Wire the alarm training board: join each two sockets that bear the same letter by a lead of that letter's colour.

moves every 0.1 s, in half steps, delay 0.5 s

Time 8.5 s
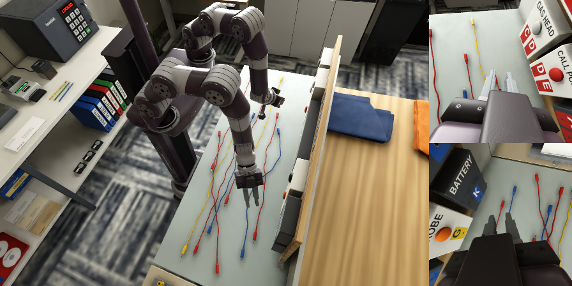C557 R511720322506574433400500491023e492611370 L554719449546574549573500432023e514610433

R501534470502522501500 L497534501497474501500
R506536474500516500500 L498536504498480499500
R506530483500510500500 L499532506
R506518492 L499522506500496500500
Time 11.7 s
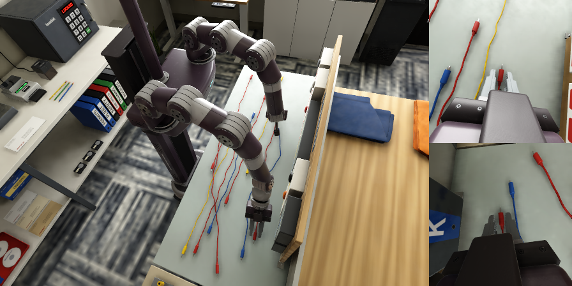C557 R513748302485576437403500523023e497642355 L555747452518577562596500471023e525639431

hold
hold
R498506504502500501478 L500502500500500500477
hold
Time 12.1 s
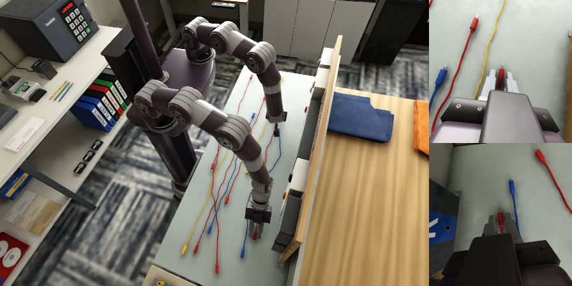C557 R513750302485576437403500523022e497644355 L555750452518577562596500471023e526642431

R495506502502500501500
hold
R494502504 L500498500
R493494505 L500490500
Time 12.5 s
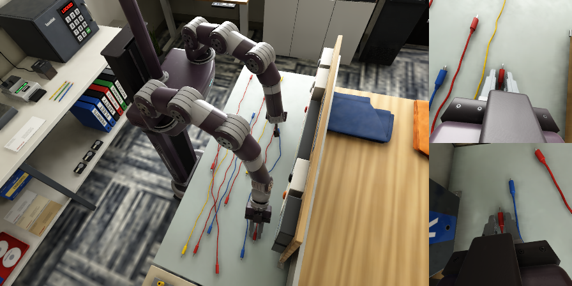C557 R513750302485576437403500523022e497644355 L555750452518576562596500471023e526642431

R491476514503500499500 L499474497497502496500
R490450520499498497500 L497454496498504495500
R497436538499492497500 L496442498498510495500
R509436564500484496500 L500440504498518495500
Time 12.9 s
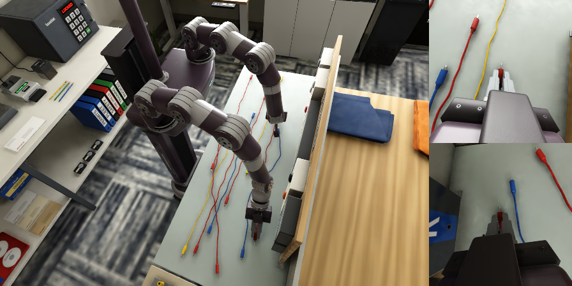C557 R513750302486576437403501522011e497644355 L555750452518576562596501472011e525642431

R521440584498478495500 L505442507498526495500
R528446594498474495500 L510444512498530495500
R533452596500470496500 L510448512498532495500
R534452599501470494500 L509452513498532495500
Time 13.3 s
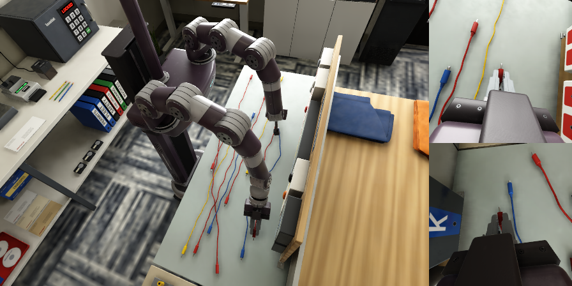C557 R512743305488577437402502521011e496638356 L555744451522577560595498469011e525636431

R531452600501470494500 L507454512498534495500
R531452600501470494500 L507454512498534495500
R531452600503470495500 L508454511495532496500
R533452601503470495500 L510456512495532496500
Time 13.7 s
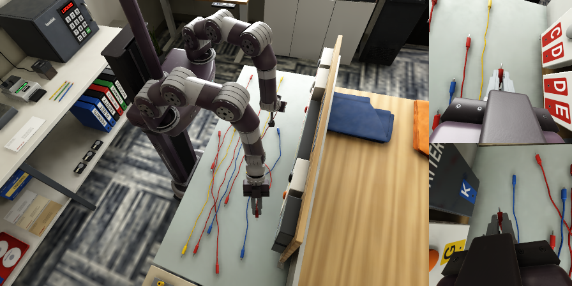C557 R516732322501576435400505504011e497624366 L556732452536577553587493451011e521623433

R531454600503470495500 L510456512495534496500
R533452601503468495500 L508454511495534496500
R533452601503468495500 L508454511495534497500
R533452601503470495500 L508454511495534497500
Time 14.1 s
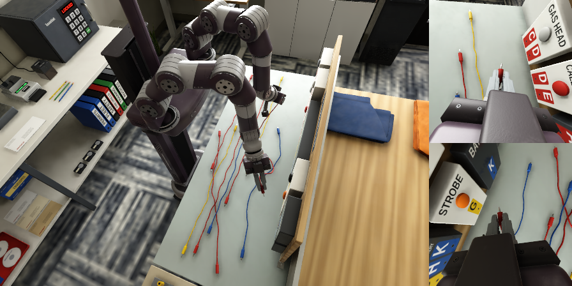C557 R523722343519576438402510483011e496613381 L558722455550576541572489431011e519612437

R533452601503470495500 L508454511495534497500
R533452601504470495500 L508454511495534497500
R533452601504470495500e481480522 L506456510495532497500e493460555
R532452603504468495500 L507456508495534497500
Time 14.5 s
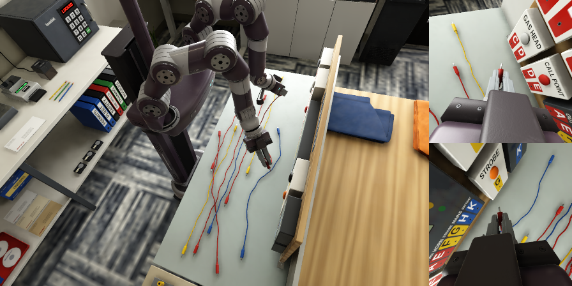C557 R530712364535576445409514461011e492603395 L560713457561576524553485416011e517602446

R534452603505468494500 L510456507495534497500
R532454603505468494500 L509460509496534500500
R536458604504470495500 L509464509496534500500
R542468605506470496500 L510468507494534499500
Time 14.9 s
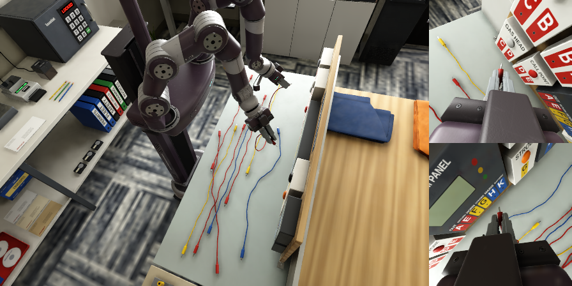C557 R537702385548576455420518443011e486595406 L562703459566575505530480407011e514593459

R551484605506470496500 L513474504494534499500
R557498601506470496500 L518484504496534500500
R562510597506472496500 L521496502496534500500
R564518593506474496500 L527508500495534502500
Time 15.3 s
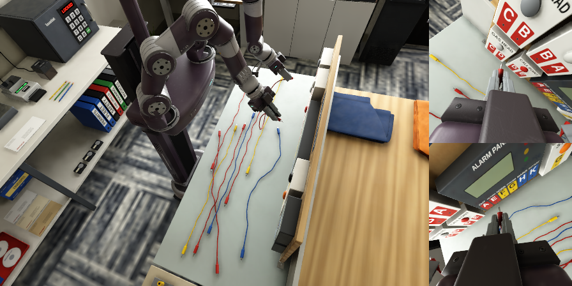C557 R544693407559574470435522427011e480589413 L564695461565575486506477403011e511586471

R563518573505480498500 L534516494497530501500
R560516545503486499500 L538520490498522499500
R551512518503490499500 L536514486500514500500
R536506500 L527506486500506500500
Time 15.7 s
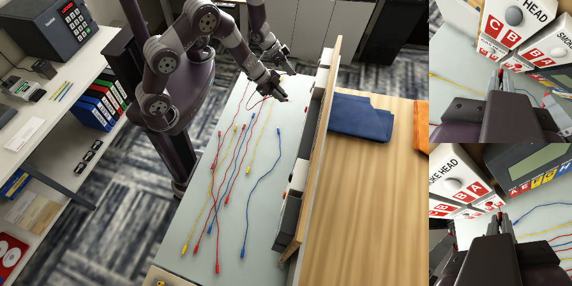C557 R555690428566574485452526416011e481591420 L567691463560574468483473405011e511583481

R519500494 L517500488
R510498494 L508498493
R504498497 L502498496
R501498498 L501498498
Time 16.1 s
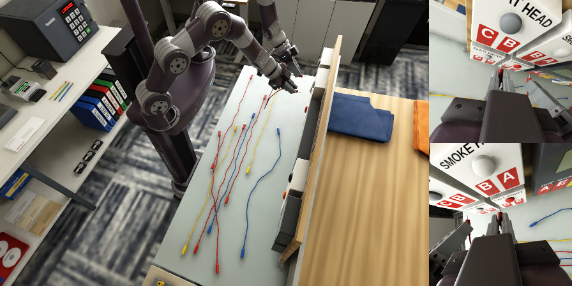C557 R568695441567574495462528412011e488599425 L576695462552573456465471411011e519588486

R501498498 L501498498
hold
hold
hold
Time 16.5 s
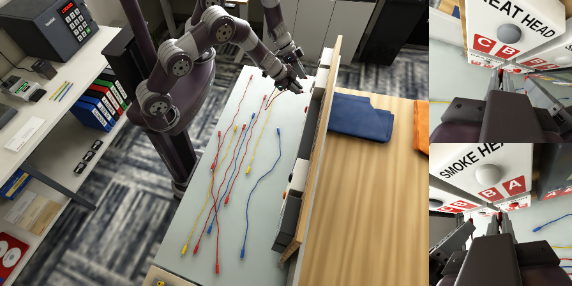C557 R572695440568574497464529411011e491602424 L580695460551573455464471411011e522590485

hold
hold
R496498498 L497496496
R495498496
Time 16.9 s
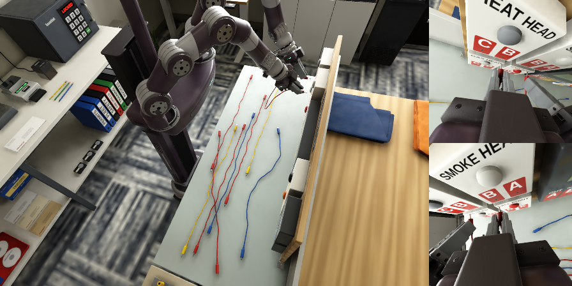C557 R573695440568574497464529411011e491602424 L580695460551573455464471411011e522590485

hold
L496498498
L496498498
hold
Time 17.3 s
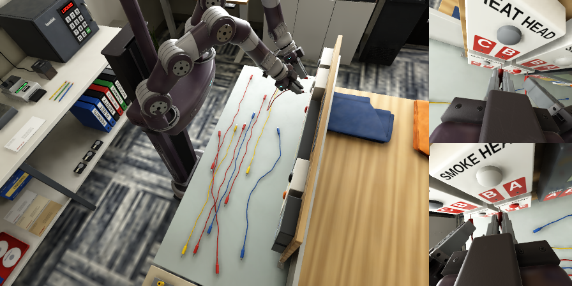C557 R573695440568574497464529411011e491602424 L580695460551573455464471411011e522590485

hold
hold
hold
R501496498 L504500497
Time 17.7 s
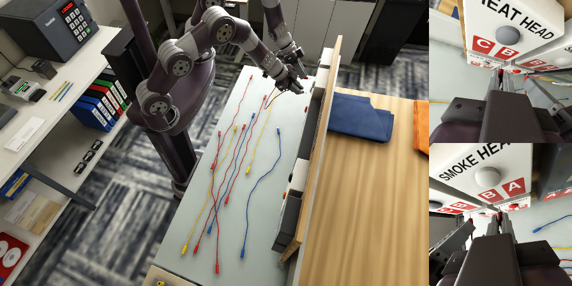C557 R573695440568574497464529411011e491602423 L580695459551573455464471411011e522590485

R505496498 L509500495
R512496497 L513500495
R515494496 L514500494
R513496495 L514500494
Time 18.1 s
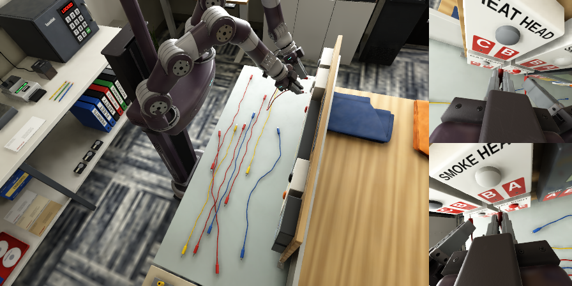C557 R573695440568574497464529411011e491602423 L580695459551573455464471411011e522590485

R512496495 L512498493
R510498494 L511498492
R510498494 L511498492
R512498493 L507496495
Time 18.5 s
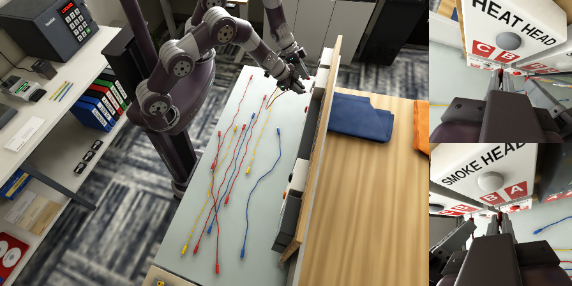C557 R575695440568574497464529411011e492603423 L583696459551573455464471411011e523591484

R511500492
R507500495
R502500496
hold
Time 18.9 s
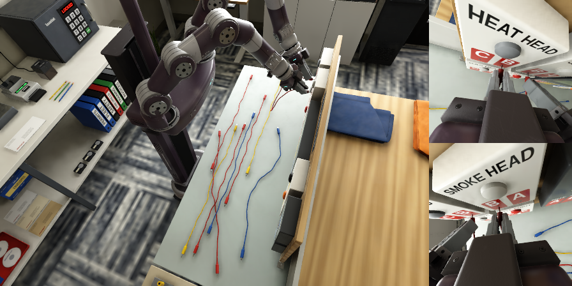C557 R578694439568574497464529411011e494604423 L585696458551574455464471411011e525592483

hold
hold
hold
hold
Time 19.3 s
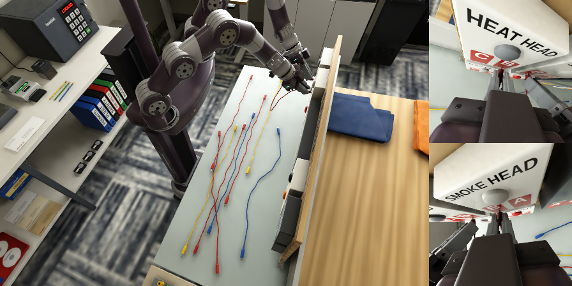C557 R580694439568573497464529411011e495604422 L586696457551574455464471411011e525592483

R511500492 L512498493
R522502486 L524498487
R528502484 L529498485
R529504485 L535498484
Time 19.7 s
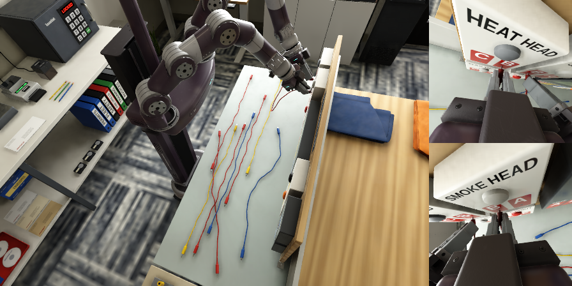C557 R580694439568573497464529411011e495604422 L586696457551574455464471411011e525592483

R529502485 L532498484
hold
L528500487
R527504486 L526502488
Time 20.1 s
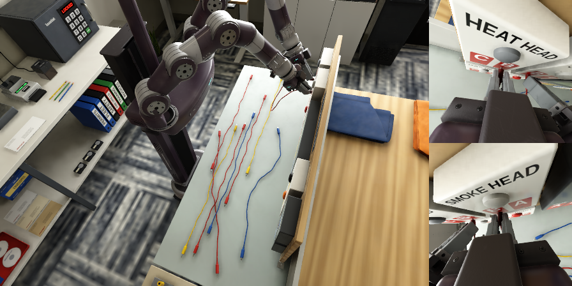C557 R581694438568574497465529411011e496605421 L587696457550574455464471411011e526593483

R523504489 L520500490
R516502490 L515498492
R510502494 L509498495
R504500495 L502498496
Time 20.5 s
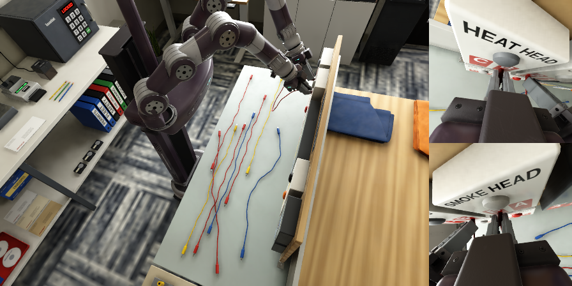C557 R581694438567574498465529411011e497606421 L588696457550575456464471411011e527594482

R499500497 L499498497
R497500496 L496498498499500497500
hold
R497500496 L496498498
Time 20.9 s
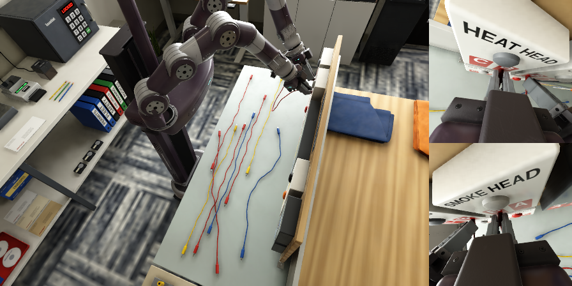C557 R581694438567574498465530411011e496606421 L588696457550574455464471411011e527594482

hold
hold
R496500498500500500512 L496498500500500500512
hold
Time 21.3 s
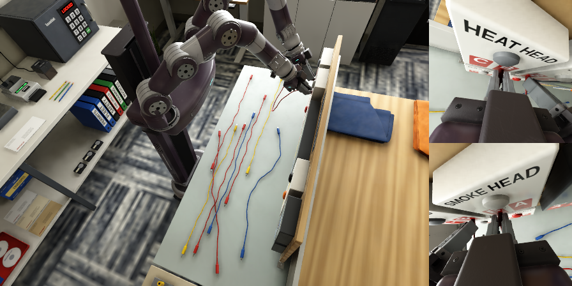C557 R581694438568574497464529411011e495605421 L588696457551574455464471411011e526593483

R496498498
L496496498
R494494499 L494494499
R487488500498500499500 L491488505
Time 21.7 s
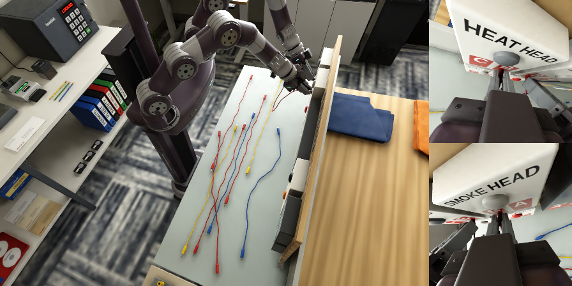C557 R581694438568573497464529411012e495605422 L588696457551573455464471411011e526593483

R474476498 L483478512501500498500
R461460499497502501500 L474468516503500499500
R443458485497506501500 L462464515505494498500
R424468459497512501500 L449466509505486498500
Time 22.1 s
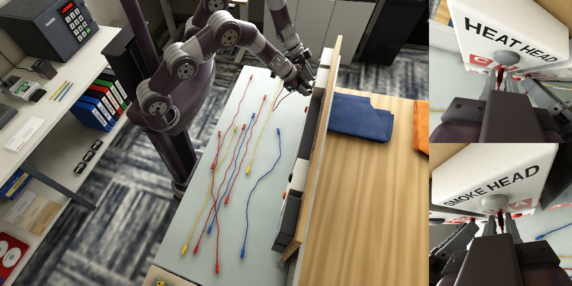C557 R581694438568573497464529411023e495605422 L587696457551573455464471411023e525593483

R415478432495518502500 L440474500505478498500
R414486420495520502500 L435482491505472498500
R416490417496522503500 L439490484507468499500
R414492416496524505500 L447498481507468499500
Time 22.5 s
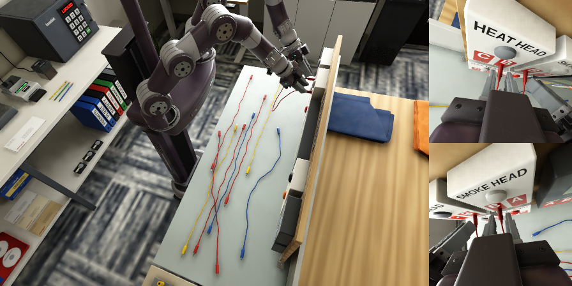C557 R575689438568573495463528411023e491600422 L584691460552574456464472411023e522589484

R419496411494526504500 L454508480504468500500
R425504408494526504500 L463514480504466500500
R432514402496528505500 L471518477506466501500
R441524398496530505500 L476522475506466501500
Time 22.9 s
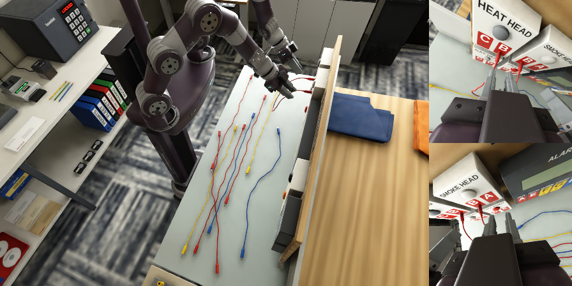C557 R558685424566574485453525415023e482589418 L571686460560574469480476405023e510581481

R450530393496532505500 L480526472504464502500
R457536392495532506500 L484530472504464502500
R459538393495532506500 L487532472506466501500
R460538396496532505500 L487534472506466501500
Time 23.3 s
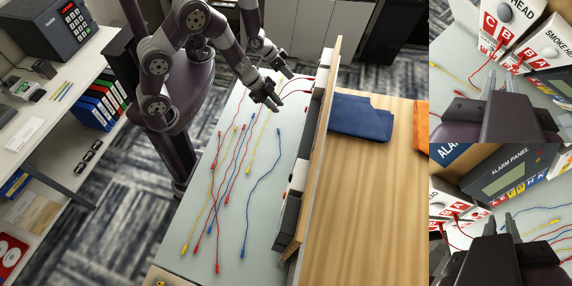C557 R542685406560575472438522425023e475583412 L563688455565575487503480402023e503580472

R460538396496532505500 L487534472504466502500
R458538395496532505500 L489534472504466502500
R458538395496532505500 L489534472504466502500
R459538398496532505500 L489534472504466502500
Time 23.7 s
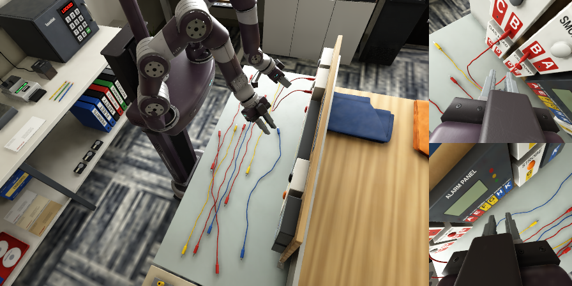C557 R533692384550576458422517439023e477585405 L559694449565576506528484405023e505584459

R459540398497532505500 L489536472503466504500
R460538398497532505500 L490534471505468504500
R460538398497532505500 L490534471505468504500
R459538398499532506500 L489534472503466504500
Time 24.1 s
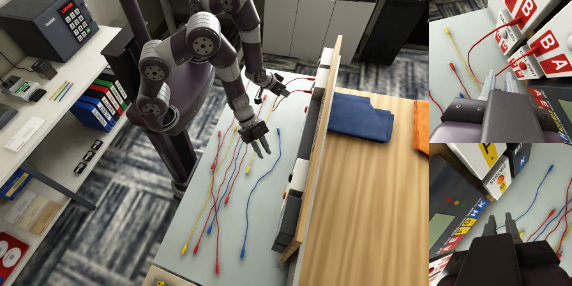C557 R525700362536576446410513458023e483590396 L558702443560576525550488414023e507592444

R458538399499532506500 L489534472503466504500
R459538402499532506500 L489534472503468504500
R460538403497532505500 L489536472500468504500
R461538401499530506500 L489536472500468504500
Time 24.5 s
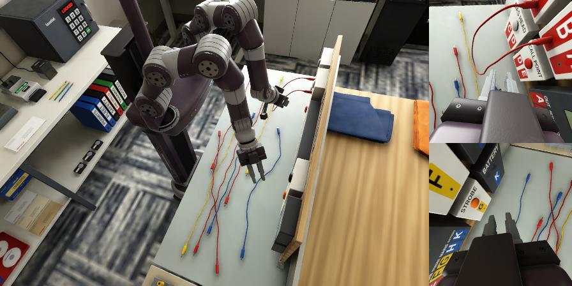C557 R517709340520576439403509479023e487598383 L556710436550576541570492429023e509601434

R460538403499530506500 L488538474502468505500
R461538407499530506500 L489540477502468505500
R465542421500524504500 L491544482501472503500
R475544441499518502500 L495546488499478502500
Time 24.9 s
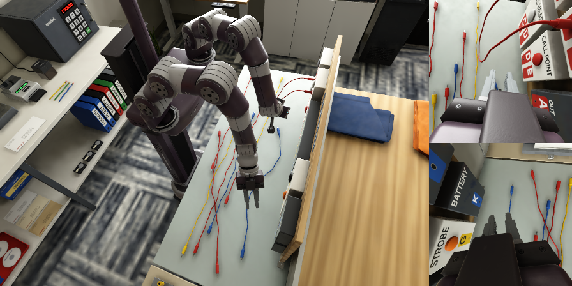C557 R510717318502577436400505502023e489606368 L554717430536576554585496448023e511613426

R484540463500510500500 L497540496497486501500
R491530482 L498530504498494499500
R495520493 L498520508
R496512500498500499500 L499512506
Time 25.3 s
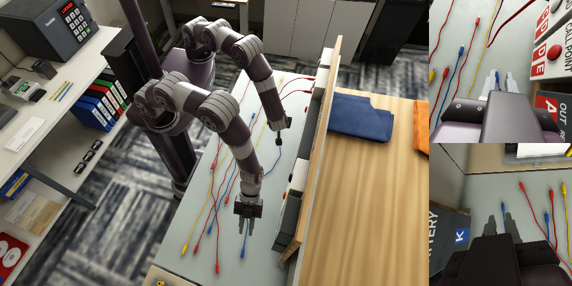C557 R502725297485577438403500523023e489617353 L552726424520576562595500470023e513626422

R497506501 L500506504
R499502502
R499500502 L499500502
L499500502
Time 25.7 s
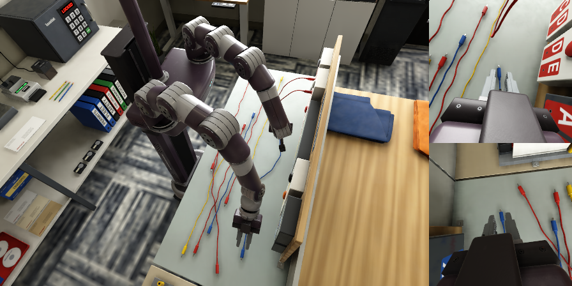C557 R500733290481577439404500529023e488627346 L552734423514576563598500478023e515637421

hold
hold
R499498502
hold
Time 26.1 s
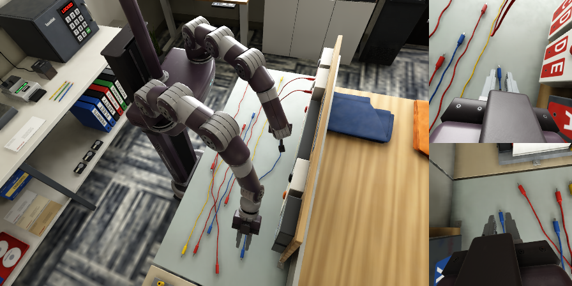C557 R499735290481577439404500529023e488629346 L552735423514576563598500478023e515639421

L500498504
L501498507
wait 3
R497504501 L500506504
R498512499 L501514507
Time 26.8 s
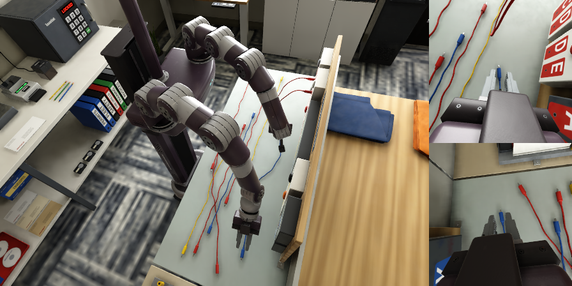C557 R500735289481577439404500529023e488629346 L552735423514577563598500478023e515639421

R499526497500498500500 L502528510
R498538495500496500500 L505538513500502500500
R496544494500496500500 L506546516
R496542494 L504544515
R497532496 L501534512
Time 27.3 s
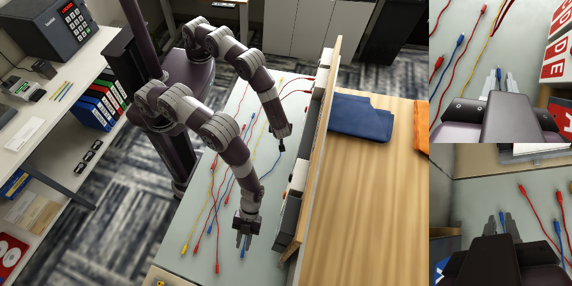C557 R499736289481577439404500529023e488630346 L552736424514577563598500478023e516639421

R498520499 L499520506
R497510501 L498512504
R499506502500498500500 L498510504
R499506502 L498508504
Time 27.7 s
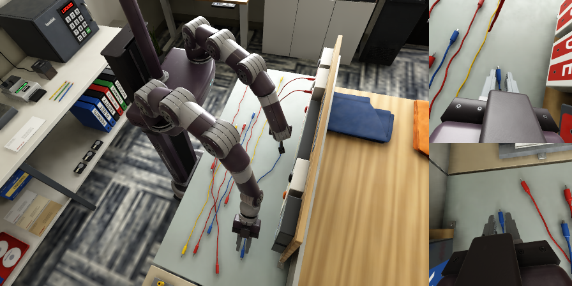C557 R499743288482577438404500527023e488637344 L553744426514576563597500477023e517646422

R499506502 L499506502
hold
hold
hold
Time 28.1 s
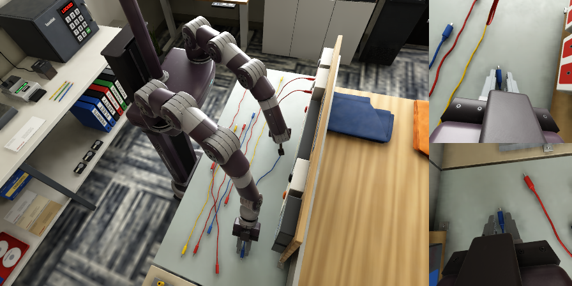C557 R499749287482577438404500527023e488643343 L554749427515576563597500477023e517651423

R498504504500500500477 L499504502500500500477
hold
hold
hold
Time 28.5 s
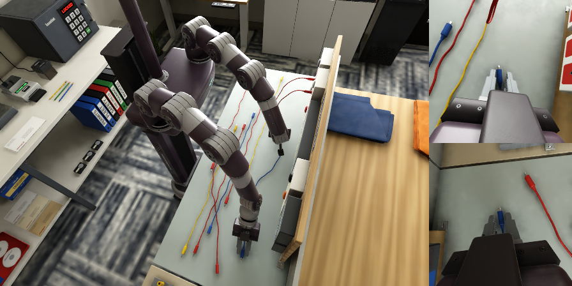C557 R499750287483577438404500526023e488644343 L554750427515576563597500477023e517653423

R496500505 L501500503
R496492505 L502492501
R497478507 L499474497498502499500
R500458509500498500500 L494452490498506499500
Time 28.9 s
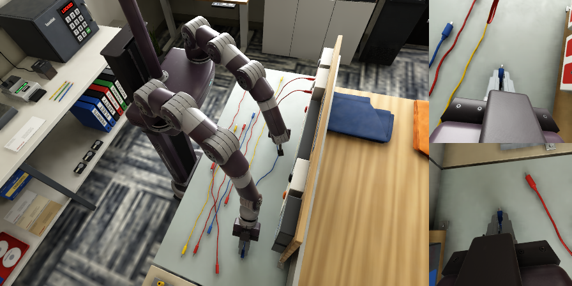C557 R500750287484576438404501526011e488644343 L553750427514576563597500477011e517653423

R502444514500492500500 L488442483500514500500
R501438516500484500500 L485444477500524500500
R501438516500478500500 L484454470500532500500
R504440515500472500500 L484464468502536501500
R503442517500470500500 L484470468502536501500
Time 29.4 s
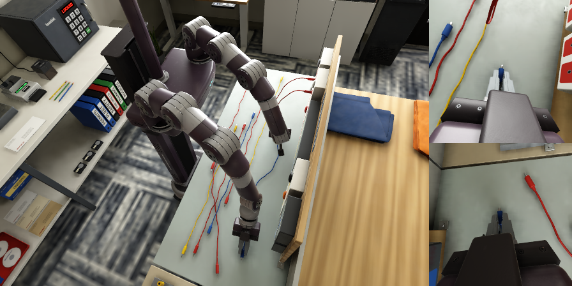C557 R499748287483577438404500526011e488642344 L554748426515576563597500477011e517650422

R503446517500468500500 L484472468500536500500
R503448517500468500500 L484472468500536500500
R503450517500468500500 L484472468499538502500
R503448517501468498500 L484472468497538501500
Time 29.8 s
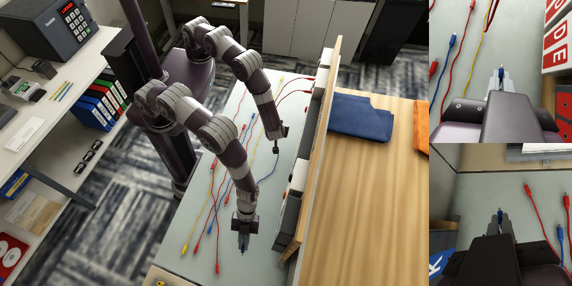C557 R500736290490577436401500516011e486629345 L551737421525577559592500461010e512637419

R503448517501468498500 L484472468498536499500
R502448519500468500500 L484472468500536500500
R502450519500468500500 L483472467500536500500
R505450518500468500500 L483474467500536500500
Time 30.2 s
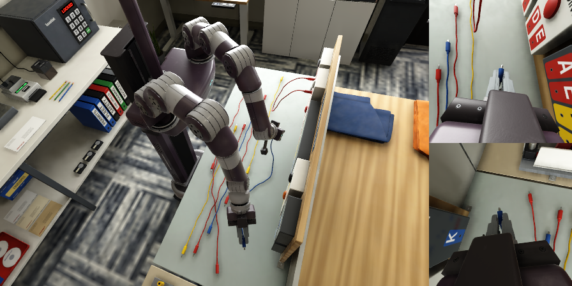C557 R500725293505576436400500492011e481616348 L548731414540576551578500438010e505630416

R504448520503466499500 L484472468500538500500
R502448519503466499500 L484472468500538500500
R502450519501468498500 L483474467500536500500
R504452520500468500500 L483476467500536500500
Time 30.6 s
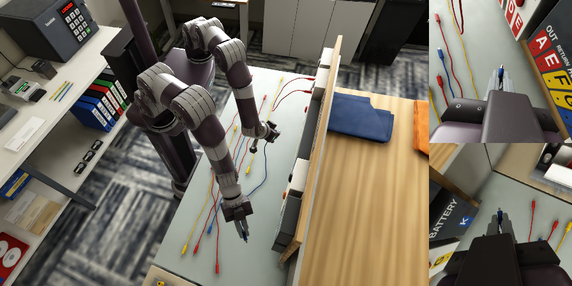C557 R501714297520576439405500469011e474606350 L545726406552577537558500419010e499622415

R506452521500466500500 L484476465500538500500
R508456520501466498500 L486480464497538501500
R508462520501466498500 L487484463497536501500
R511472519501468498500 L488492461500536500500
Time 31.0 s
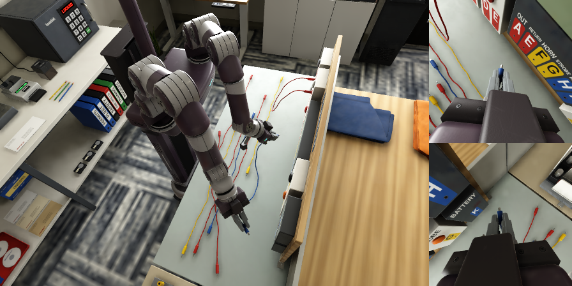C557 R501704300534577446415500447011e465596353 L542720399561577522534500406011e493615416

R518482518501468498500 L491500460500538500500
R526494515501468498500 L498514454500538500500
R531506513502468501500 L507528448498536499500
R539516508500474500500 L518536449498530499500
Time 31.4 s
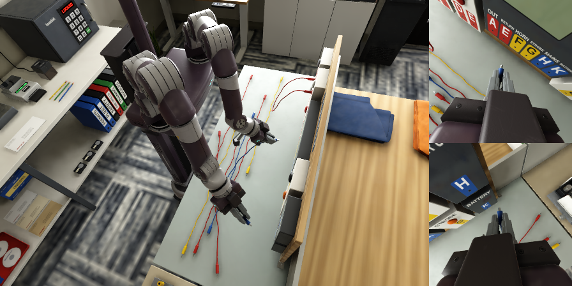C557 R502694304546577455430500428011e458589356 L538716391564577504507500400010e490610417

R545518500500480500500 L531532455497522501500
R542514496500488500500 L534522467499514502500
R529506496 L528510484
R517500497 L518502495498502499500
